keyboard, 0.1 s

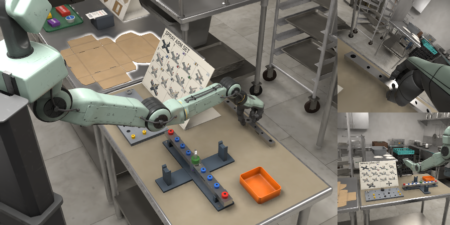R 291 1241 1495, 0 100 0, 87 0 49, 27, tips 20 31 148, 31 77 150, 8 77 150, -13 49 74. Base. Camera 1265, -3 62 78, 100 4 0

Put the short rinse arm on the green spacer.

> r9 x15 thumb 0 2 -1 index 0 -2 0 middle 1 -1 0 ring 0 1 -1
